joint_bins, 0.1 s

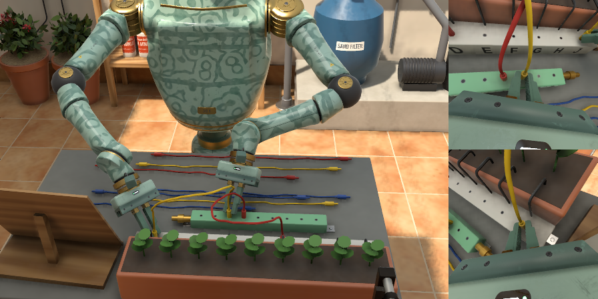R joints 79 26 -99 69 88 -28 8, 647 -78 57, 50 50 -71, 71 -71 -1, 11. L joints 69 37 -94 106 38 -68 94, 543 109 52, 68 -19 -71, -26 -97 0, 12. Torso joints 367. Base. Camera 1610 230 993, -81 -10 -57, -10 99 -3

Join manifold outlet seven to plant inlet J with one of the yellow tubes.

128 128 128 127 129 128 127 50 128 128 128 127 128 129 128 62 128 128 128 128
